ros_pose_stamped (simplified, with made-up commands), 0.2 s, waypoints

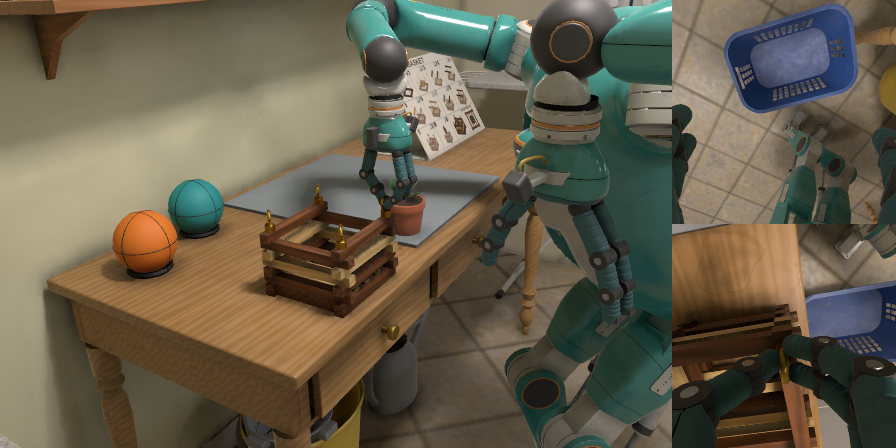R 409 -19 151, 0 0 -100, -72 70 0, 1, tips 0 -9 143, 12 7 144, -12 9 145. L 310 424 219, 0 0 -100, 56 -83 1, 126, tips 0 75 145, 12 -74 147, -12 -74 147. Base. Camera 551 946 514, -5 -92 -39, -100 7 -5
right_pose: {position: {x: 0.4093, y: -0.0190, z: 0.1509}, orientation: {x: 0.389, y: -0.921, z: 0.001, w: 0.001}}
right_gripper: {position: 0.0007}
right_thumb: {thumb_x: 0.0000, thumb_y: -0.0094, thumb_z: 0.1431}
right_index: {index_x: 0.0115, index_y: 0.0073, index_z: 0.1439}
right_middle: {middle_x: -0.0115, middle_y: 0.0094, middle_z: 0.1447}
left_pose: {position: {x: 0.3100, y: 0.4236, z: 0.2194}, orientation: {x: 0.956, y: 0.293, z: 0.001, w: 0.003}}
left_gripper: {position: 0.1261}
left_thumb: {thumb_x: 0.0000, thumb_y: 0.0751, thumb_z: 0.1454}
left_index: {index_x: 0.0115, index_y: -0.0740, index_z: 0.1466}
left_middle: {middle_x: -0.0115, middle_y: -0.0740, middle_z: 0.1466}
base: {forward: 0.0000, left: 0.0000, turn_left: 0.000}

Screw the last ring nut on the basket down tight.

right_pose: {position: {x: 0.4072, y: -0.0161, z: 0.1509}, orientation: {x: 0.138, y: -0.990, z: 0.001, w: 0.002}}
right_gripper: {position: 0.0000}
right_thumb: {thumb_x: 0.0000, thumb_y: -0.0041, thumb_z: 0.1412}
right_index: {index_x: 0.0115, index_y: 0.0036, index_z: 0.1424}
right_middle: {middle_x: -0.0115, middle_y: 0.0060, middle_z: 0.1431}
left_pose: {position: {x: 0.3100, y: 0.4236, z: 0.2188}, orientation: {x: 0.956, y: 0.293, z: 0.000, w: 0.003}}
base: {forward: -0.0001, left: 0.0002, turn_left: 0.000}
